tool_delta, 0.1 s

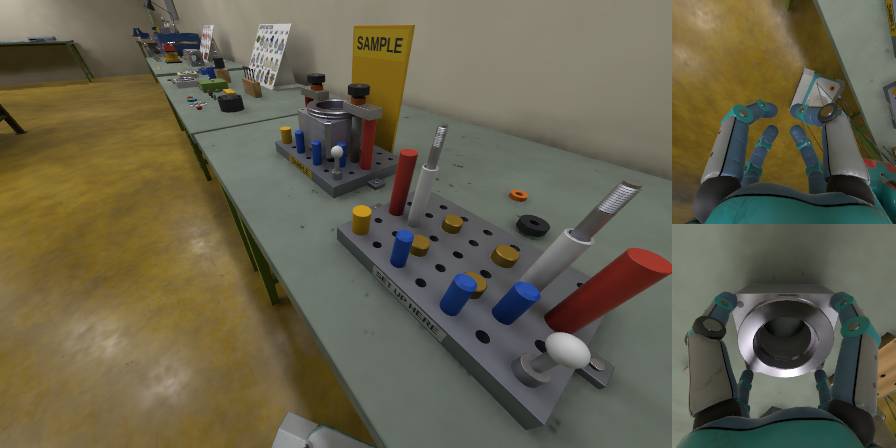R 513 139 -18, -2 100 -2, -92 -2 -38, 122, tips 0 -68 123, 68 0 124, 0 67 123, -67 0 123. L -350 -77 277, 0 100 1, 72 0 70, 24, tips 0 19 123, 19 0 123, 0 -19 123, -19 0 124. Base. Camera 1032, 0 66 75, 100 0 0

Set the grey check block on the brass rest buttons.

R500500503500500500501t500501500i500500500m500501500r500500500 L500500500500500500501t500500500i500500500m500500500r500500500 B500500500
